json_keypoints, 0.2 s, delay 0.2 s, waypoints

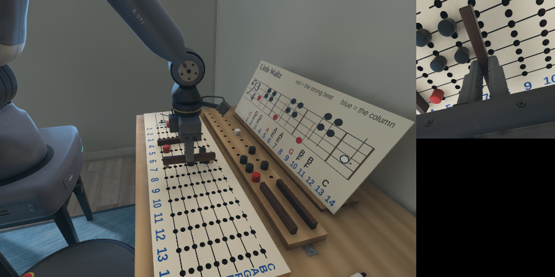R 449 -18 58, 0 1 -100, -9 -100 -1, 11. Base. Camera 359 -481 383, 25 83 -50, 96 -28 1
{"arm": {"points": [448.8, -18.6, 178.2, 450.1, -2.3, 58.4, 447.4, -33.0, 58.1]}, "base": [0.0, 0.0, 0.000]}

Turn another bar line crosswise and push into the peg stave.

{"arm": {"points": [444.2, -24.7, 159.7, 443.9, -14.4, 39.7, 443.6, -34.4, 39.6]}, "base": [0.1, 0.0, 0.000]}
